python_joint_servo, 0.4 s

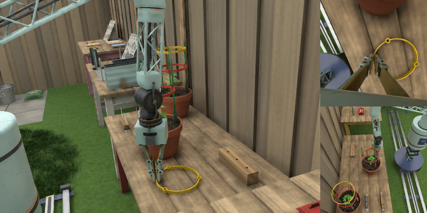R joints 80 65 124 1 -8 125, 127 -576 25, 0 0 -100, -44 -90 0, 5. Torso joints 149. Base. Camera -845 -318 699, 90 -28 -35, -32 -94 -8
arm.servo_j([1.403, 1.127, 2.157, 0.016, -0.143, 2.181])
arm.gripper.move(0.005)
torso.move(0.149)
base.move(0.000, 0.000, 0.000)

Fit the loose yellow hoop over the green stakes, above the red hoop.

arm.servo_j([1.401, 1.113, 2.164, 0.019, -0.137, 2.180])
arm.gripper.move(0.000)
